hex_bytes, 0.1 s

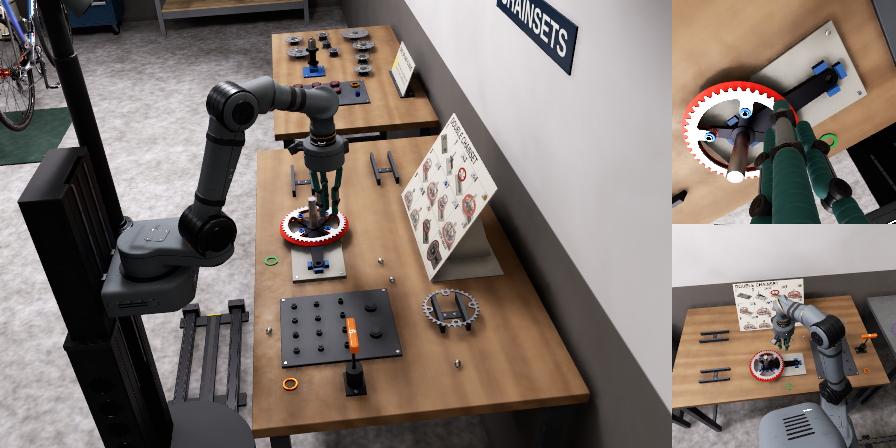R -69 922 1411, 0 100 1, 23 1 -97, 22. Base. Camera 1070, -3 57 82, 100 5 0

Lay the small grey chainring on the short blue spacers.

800800800800800800D3C8046927FF
